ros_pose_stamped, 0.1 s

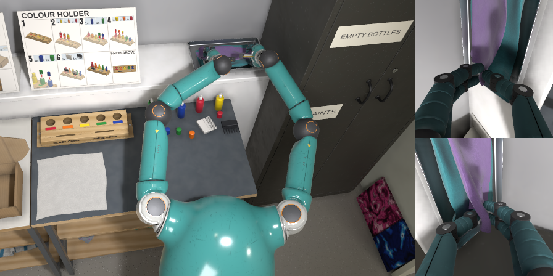R 832 -116 211, 75 14 -64, 63 11 77, 0, tips 0 -8 147, 12 7 148, -12 8 148. L 783 65 208, 75 16 -65, -63 -14 -76, 0, tips 0 6 144, 12 -8 146, -12 -14 146. Base. Camera -498 188 1526, 55 -8 -83, 2 -99 11
right_pose: {position: {x: 0.8325, y: -0.1158, z: 0.2109}, orientation: {x: 0.583, y: 0.694, z: 0.327, w: 0.268}}
right_gripper: {position: 0.0000}
right_thumb: {thumb_x: 0.0000, thumb_y: -0.0082, thumb_z: 0.1471}
right_index: {index_x: 0.0115, index_y: 0.0070, index_z: 0.1482}
right_middle: {middle_x: -0.0115, middle_y: 0.0080, middle_z: 0.1478}
left_pose: {position: {x: 0.7825, y: 0.0650, z: 0.2085}, orientation: {x: -0.706, y: 0.570, z: -0.264, w: 0.327}}
left_gripper: {position: 0.0000}
left_thumb: {thumb_x: 0.0000, thumb_y: 0.0056, thumb_z: 0.1439}
left_index: {index_x: 0.0115, index_y: -0.0079, index_z: 0.1462}
left_middle: {middle_x: -0.0115, middle_y: -0.0143, middle_z: 0.1457}
base: {forward: 0.0000, left: 0.0000, turn_left: 0.000}

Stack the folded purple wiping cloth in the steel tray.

right_pose: {position: {x: 0.8277, y: -0.1165, z: 0.2026}, orientation: {x: 0.590, y: 0.701, z: 0.312, w: 0.253}}
right_gripper: {position: 0.0002}
right_thumb: {thumb_x: 0.0000, thumb_y: 0.0017, thumb_z: 0.1423}
right_index: {index_x: 0.0115, index_y: -0.0027, index_z: 0.1442}
right_middle: {middle_x: -0.0115, middle_y: 0.0005, middle_z: 0.1444}
left_pose: {position: {x: 0.7778, y: 0.0643, z: 0.1991}, orientation: {x: -0.712, y: 0.577, z: -0.248, w: 0.313}}
left_gripper: {position: 0.0001}
left_thumb: {thumb_x: 0.0000, thumb_y: 0.0046, thumb_z: 0.1438}
left_index: {index_x: 0.0115, index_y: -0.0059, index_z: 0.1449}
left_middle: {middle_x: -0.0115, middle_y: -0.0140, middle_z: 0.1455}
base: {forward: 0.0001, left: -0.0001, turn_left: 0.000}
